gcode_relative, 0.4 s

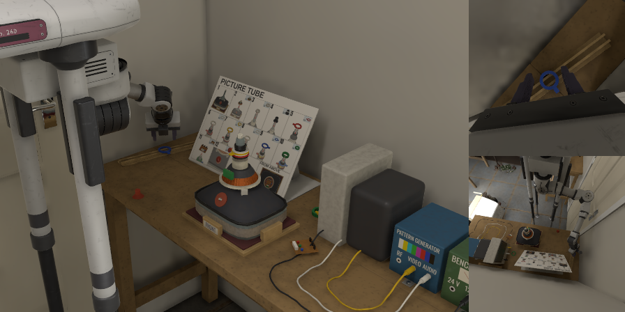R 686 416 822, 33 46 -83, 81 -59 0, 55. Base. Camera -332 -1087 1635, 60 67 -44, 75 -67 0

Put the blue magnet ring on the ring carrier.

G91 G1 X-2.5 Y0.1 Z-23.1
